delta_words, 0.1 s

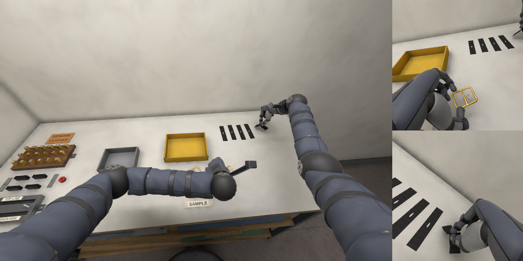R 353 562 604, -10 99 -3, -20 1 98, 0, tips 12 34 124, 19 45 124, 6 45 63, -10 41 57, -22 41 51. L 121 577 313, 39 91 17, 40 0 -92, 21, tips 17 -21 107, 17 -70 108, 6 -44 67, -10 -42 59, -21 -40 54. Base. Head 0 46. Camera 621, 0 72 69, 100 0 0

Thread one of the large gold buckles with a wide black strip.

R up 1 tipaway 0 open 1t504512496i500490495m500500500r500502499l500500500 L right 0 close 4t500497499i501504499m500500500r500500499l501500500 B500500500
